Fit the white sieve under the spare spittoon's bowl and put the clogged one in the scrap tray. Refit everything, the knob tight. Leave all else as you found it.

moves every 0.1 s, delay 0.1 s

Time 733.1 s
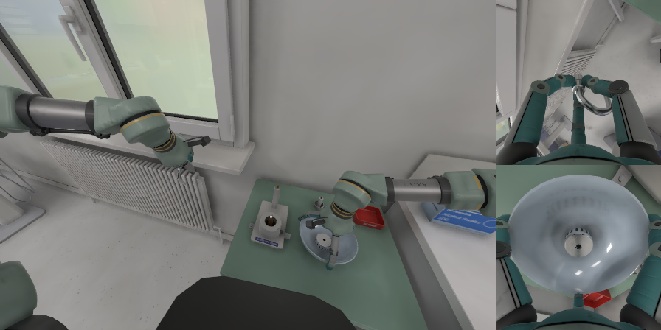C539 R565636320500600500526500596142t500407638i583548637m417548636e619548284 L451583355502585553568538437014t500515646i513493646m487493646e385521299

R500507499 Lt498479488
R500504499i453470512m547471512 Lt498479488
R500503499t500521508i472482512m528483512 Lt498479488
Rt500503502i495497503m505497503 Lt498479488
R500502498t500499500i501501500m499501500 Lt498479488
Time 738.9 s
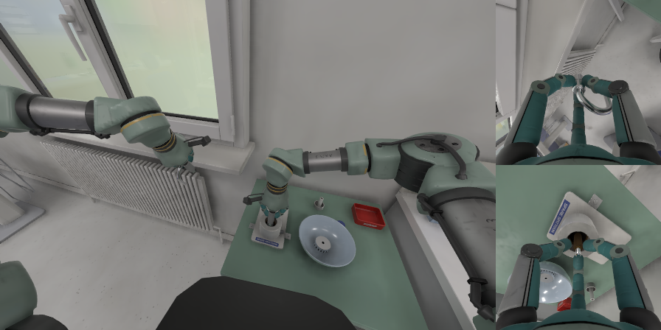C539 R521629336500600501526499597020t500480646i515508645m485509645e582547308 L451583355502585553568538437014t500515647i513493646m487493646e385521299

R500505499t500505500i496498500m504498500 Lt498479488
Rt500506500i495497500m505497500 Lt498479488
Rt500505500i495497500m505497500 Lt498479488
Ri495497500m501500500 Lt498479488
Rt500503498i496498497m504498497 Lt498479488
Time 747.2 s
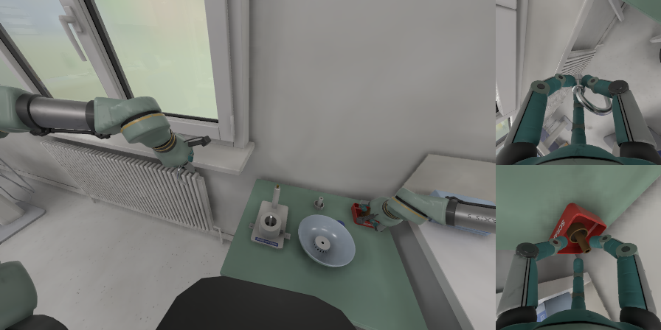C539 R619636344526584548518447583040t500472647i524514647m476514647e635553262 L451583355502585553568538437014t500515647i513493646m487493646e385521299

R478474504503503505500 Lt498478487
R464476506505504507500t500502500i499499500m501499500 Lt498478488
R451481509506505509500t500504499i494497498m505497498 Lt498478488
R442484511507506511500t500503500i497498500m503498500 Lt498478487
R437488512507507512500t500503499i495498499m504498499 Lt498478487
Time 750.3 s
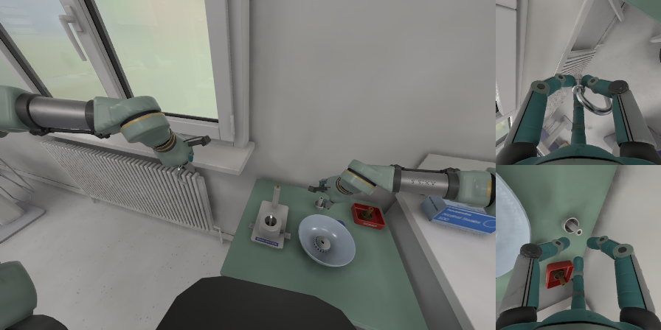C539 R577624357509588547549455575032t500476647i521512647m479512647e620549283 L451583355502585553568538437014t500515647i513493646m487493646e385521299

R502512517477500504500 Lt498478488
R501514515478500504500 Lt498478488
R501514513480500504500 Lt498478487
R501515510484500503500 Lt498478487
R501515506488500503500 Lt498478487
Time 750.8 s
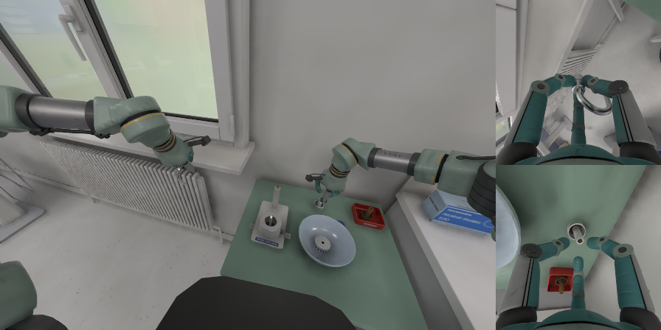C539 R578630363503599515551486585032t500476647i521512647m479512647e608551294 L451583355502585553568538437014t500515647i513493646m487493646e385521299

R500515503492500502500 Lt498478487
R500514500494500501500t500503500i498499500m502499500 Lt498478488
R501511499t500506500i495497500m505497500 Lt498478488
R501508499498500500500t500506500 Lt498478487
R501504499t500506500i495497500m505497500 Lt498478487
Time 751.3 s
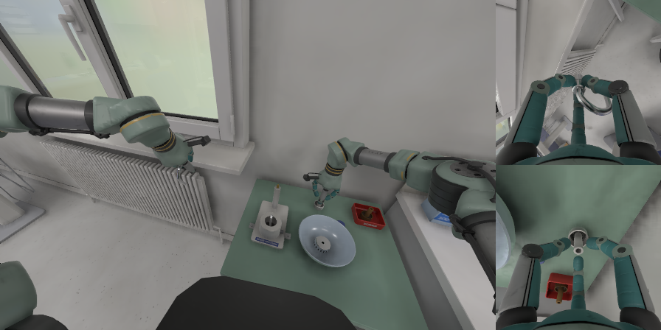C539 R578637365500600501551499586028t500479647i519511647m481511647e600556300 L451583355502585553568538437014t500515647i513493646m487493646e385521299

Rt500506499i495497499m505497499 Lt498478487
Rt500506499i495497499m505497499 Lt498478487
Rt500506500i495497500m505497500 Lt498478487
Rt500499500i496498500m500499500 Lt498478487
Rt500502499i496498498m504498498 Lt498478487
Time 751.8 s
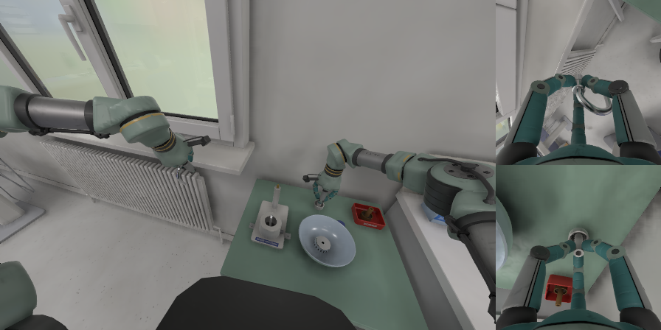C539 R578639365500600500551500586013t500487647i513507647m487508647e599557300 L451583355502585553568538437014t500515646i513493646m487493646e385521299

R501497498t500506496i493496495m508495495 Lt498478487
R501494498 Lt498478487
R500487498t500505498i496498498m506497497 Lt498478487
R500479498t500504498 Lt498478487
R496474496i496498498 Lt498478487
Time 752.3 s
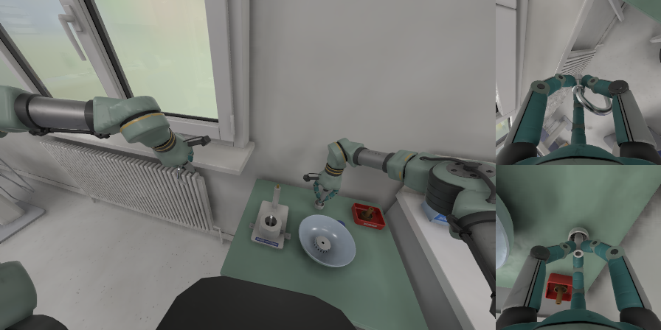C539 R578637365500600500551500586011t500487646i511506646m487507647e599556300 L451583355502585553568538437014t500515646i513493646m487493646e385521299

R490470493 Lt498478487
R479472488i495497497 Lt498478487
R468473482m507496496 Lt498478487
R458476477 Lt498478487
R452477474t500505498 Lt498478487
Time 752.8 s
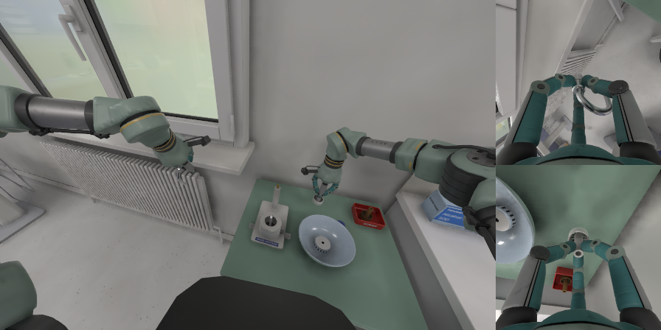C539 R572626362500600500551500586011t500487646i512506646m487507647e600548299 L451583355502585553568538437014t500515646i513493646m487493646e385521299

R449478472 Lt498479487
R447479472i494498497 Lt498479487
R447479472 Lt498479488
R447479472i494497497m507495496 Lt498479488
R448479472 Lt498479488
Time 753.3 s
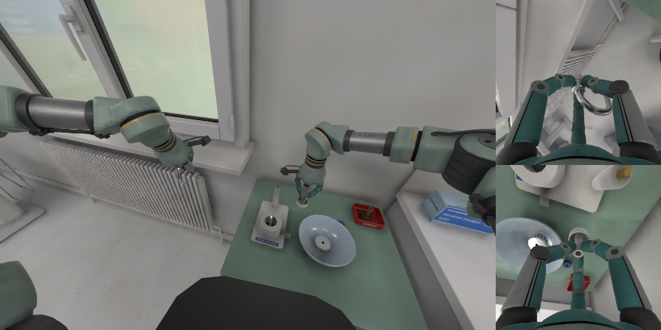C539 R550617351500600501551499586011t500487646i511506646m487507646e596540300 L451583355502585553568538437014t500515646i513493646m487493646e385521299

R448479471m508495496 Lt498479488
R451481472t500506497i494497497 Lt498479488
R455484475 Lt498479488
R465490480 Lt498479488
R475496486 Lt498479488
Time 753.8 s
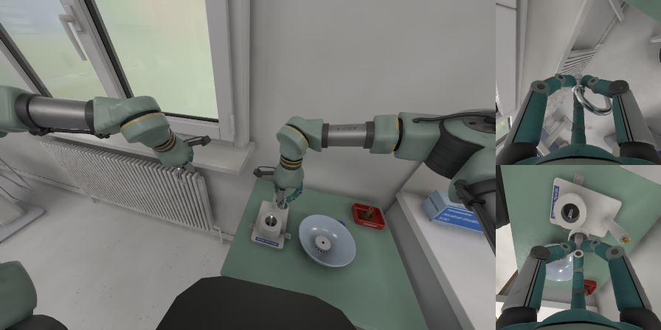C539 R527609339500600501551499586011t500488646i511506646m487507646e586534304 L451583355502585553568538437014t500515646i513493646m487493646e385521299

R486501491 Lt498479488
R494504495 Lt498479488
Lt498479488
Lt498479488
R501500499 Lt498479488
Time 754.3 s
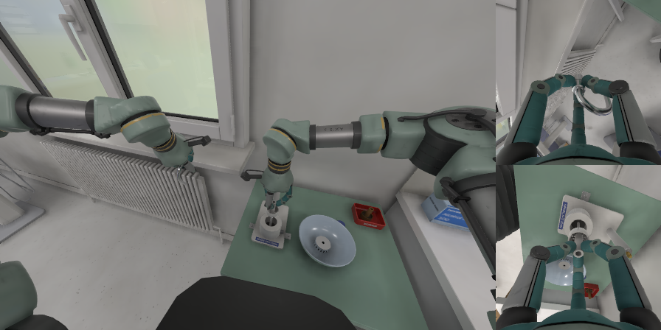C539 R520609336500600500551500586011t500488646i511506646m487507646e582534305 L451583355502585553568538437014t500515646i513493646m487493646e385520299

Lt498479488
Lt498479488
Lt498479488
Lt498479488
R502500498 Lt498479488
R502502498 Lt498479488
R502504498 Lt498479488
R502506498 Lt498479488
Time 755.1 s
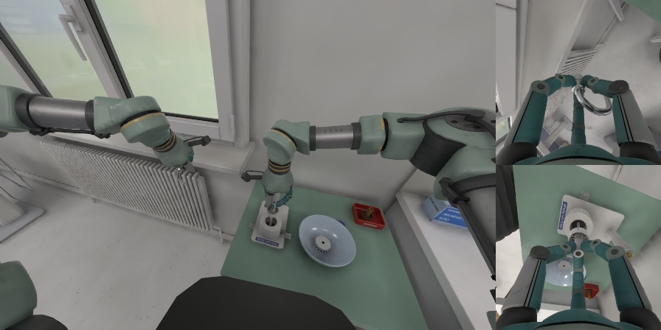C539 R521610336500600500551500586011t500488646i511506646m487507646e582535305 L451583355502585553568538437014t500515646i513493646m487493646e385520299

R501507498 Lt498479488
R501508498 Lt498479488
R501508499 Lt498479488
R501507499 Lt498479488
R501505499 Lt498479488
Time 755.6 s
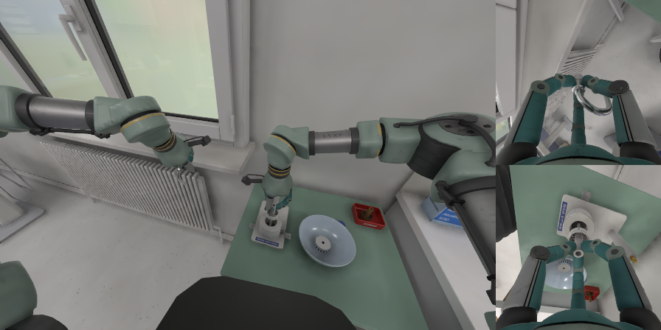C539 R521613336500600500551500586011t500488646i511506646m487507646e583537306 L451583355502585553568538437014t500515646i513493646m487493646e385520299

Lt498479488i483512488
Lt498479488
Lt498479488
Lt498479488
Lt498479488
Lt498479488
R501502499 Lt498479488
R501506498 Lt498479488
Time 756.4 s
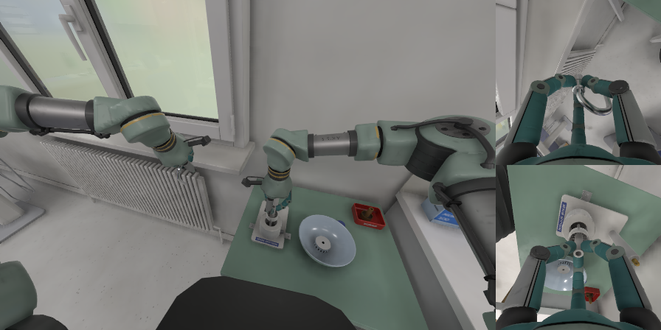C539 R521615336500600500551500586011t500488646i511506646m487507646e583538306 L451583355502585553568538437013t500515646i512493646m486493646e385520299

R500513498 Lt498479488
R500518498 Lt498479488
R500522499 Lt498479488
R500522499 Lt498479488
R500521499i494498497m509494495 Lt498479488
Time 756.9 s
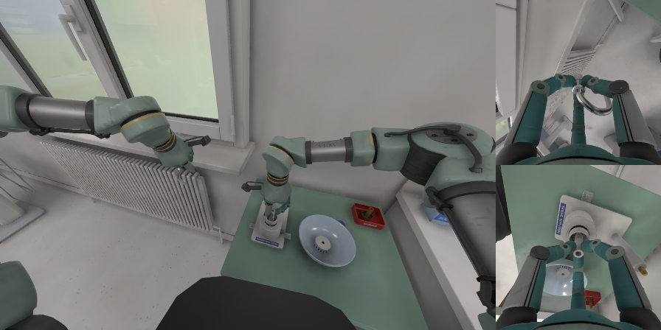C539 R521621336500600500551500586011t500488646i511506646m487507646e582542307 L451583355502585553568538437013t500515646i512493646m486493646e385520299

R501519498 Lt498479488
R501517498 Lt498479488
R501513499 Lt498479488
R501509499 Lt498479488
R501506499t499505498i495497498m507495496 Lt498479488
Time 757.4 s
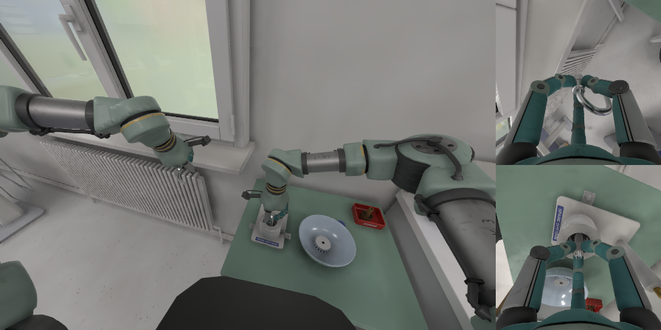C539 R521630336500600500551500586011t500488646i511507646m487507646e581548308 L451583355502585553568538437013t500515646i512493646m486493646e385520299

Rt500502499i498499499m503498498 Lt498479488
Rt500499500i501500500m499500500 Lt498479488
R501499498500500500500t500498500i501501500m499501500 Lt498479488
Rt500497500i502502500m498501500 Lt498479488
Rt500496500i503502500m497502500 Lt498479488
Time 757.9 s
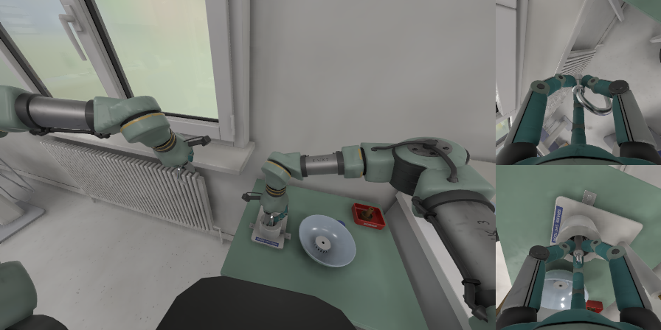C539 R521631336500600500551500586014t500486646i513507646m486508646e581549308 L451583355502585553568538437013t500515646i512493646m486493646e385520299

Rt500491500i508504500m493504500 Lt498479488
Ri506503500m495503500 Lt498479488
Ri505503500m496502500 Lt498479488
Lt498479488
Lt498479488
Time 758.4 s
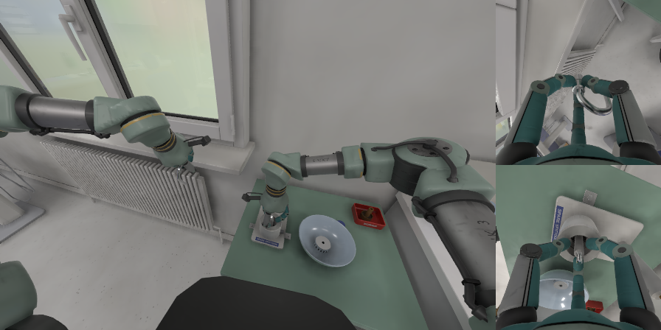C539 R521631336500600500551500586030t500477646i520512646m480512646e581549308 L451583355502585553568538437013t500515646i512493646m486493646e385520299

Lt498479488
Lt498479488
Lt498479488
Lt498479488
Lt498479488
Rt500497500i502501500m498501500 Lt498479488
R500495499t500489500i509505500m491505500 Lt498479488
R500491499t500481500i516509500m484510500 Lt498479488
R500482499t500476500i521512500m479513500 Lt498479488
R501473498t500474500i524513500m476514500 Lt498479488
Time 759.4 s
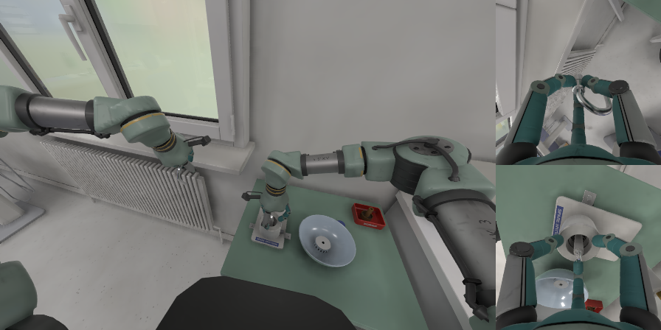C539 R521630336500600500551500586058t500462647i531518646m469518647e581548308 L451583355502585553568538437013t500515646i512493646m486493646e385520299

R505466496t500474500i524514500m476514500 Lt498479488
R510463494502498500500t500473500i524514500m476514500 Lt498479488
R522467487504496500500t500474498i524514498m476513498e526480487 Lt498479488i484512489
R535474481506494499500t500481497i519511496m481511496 Lt498479488
R548482474508492498500m489506496 Lt498479489
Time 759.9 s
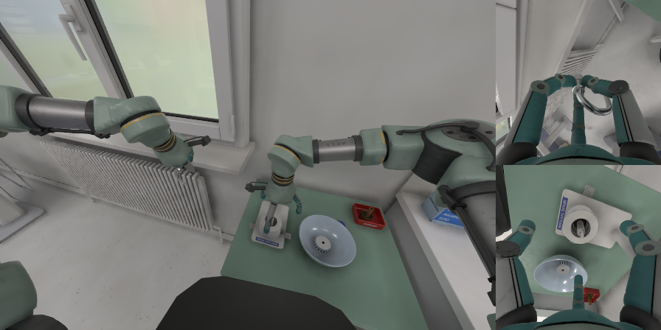C539 R525616333500600503549497587142t500419646i569540646m431540647e586539305 L451583355502585553568538437013t500515646i512493646m486493646e386521299

R556487470509491498500t500494498 Lt498479489
R560489467510490498500 Lt498479489
R561490467510490497500t500499499 Lt498479488m522516484
R558491468510490497500 Lt498479488
R554491470509490497500 Lt498479488
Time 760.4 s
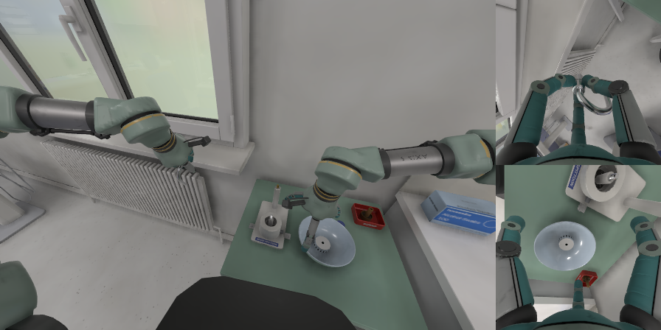C539 R549611321502598518536483592142t500412643i576544643m424544643e609533290 L451583355502585553568538437014t500515647i513493646m487493646e385521299

R543493476507492497500 Lt498479488
R531494482505495497500 Lt498479488
R517497490 Lt498479488
R508498495501499499500 Lt498479488
Lt498479488
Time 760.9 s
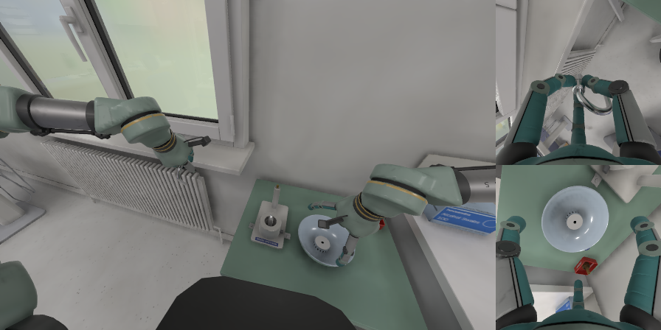C539 R564609314503596527526473593142t500412643i576544643m424544643e624531273 L451583355502585553568538437014t500515647i513493646m487493646e385521299

Lt498479488
Lt498479488
Rt500499499i501501499m499501499 Lt498479488
R500502500499500500500t500490493i509505493m491505493 Lt498479488
R500507502497500500500t500482487i517510488m483510488 Lt498479488
R500517506494500501500t500481486i518510487m482510487 Lt498479488
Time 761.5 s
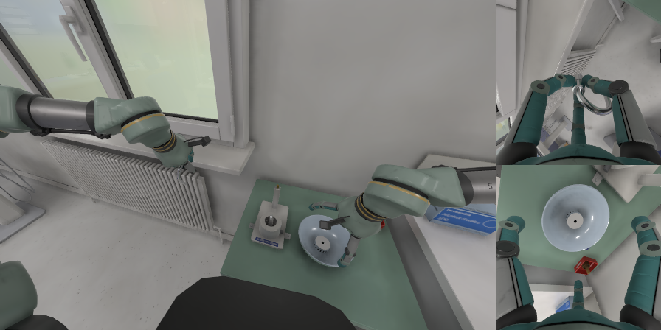C539 R565609313503596527526473593142t500410641i578545642m422545642e625532273 L451583355502585553568538437014t500515647i513493646m487493646e385521299

R501526510491500501500t500488490 Lt498479488
R501535513488500502500i505503495 Lt498479488
R502541515486500502500 Lt498479488
R502542513487500502500 Lt498479488
R502538510489500501500 Lt498479488
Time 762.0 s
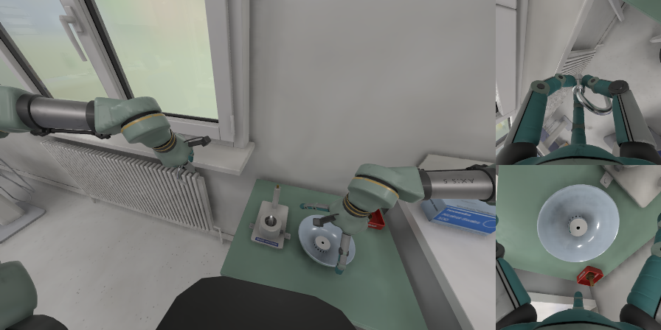C539 R565621318502599512526488596142t500391627i595555629m405555629e622539279 L451583355502585553568538437014t500515647i513493646m487493646e385521299

R501532506493500501500 Lt498479488
R500527502496500501500 Lt498479488
R500523500498500500500 Lt498479488
R500520499499500500500t500502501i498499501m502499501 Lt498479488
R500515499499500500500t500505504i495497504m505497503 Lt498479488
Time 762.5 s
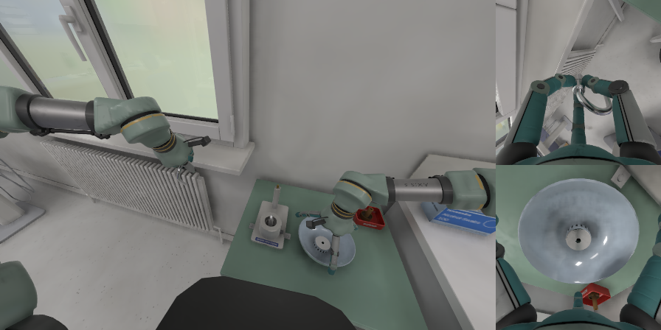C539 R565636320500600501526499596142t500391627i595555629m404555629e619548284 L451583355502585553568538437014t500515647i513493646m487493646e385521299

R500511499t500505505i495497504 Lt498479488
R500505499t500505505i495497503m505497503 Lt498479488
Rt500505505i495497503m505497504 Lt498479488
Rt500507505i496498503m505497504 Lt498479488
Rt500507505i499499501m501500500 Lt498479488
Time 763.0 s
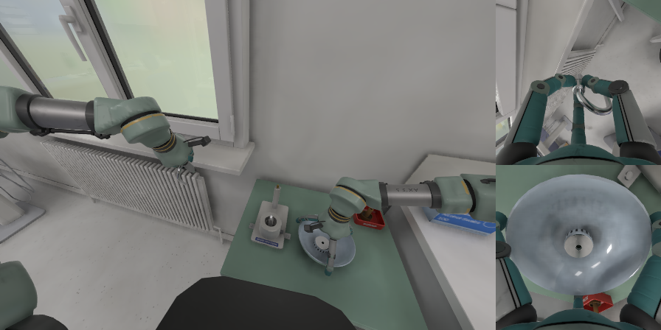C539 R565641320500600500526500596142t500398633i588551634m412551634e618551286 L451583355502585553568538437014t500515647i513493646m487493646e385521299

Rt500506504m499501499 Lt498479488
Rt500508504i489494507m510494507 Lt498479488
R500497499t500521508i470482513m530482514 Lt498479488
R501495499t500535511i451472514m549471515 Lt498479488
R501489499t500536510i449471512m551471513 Lt498479488
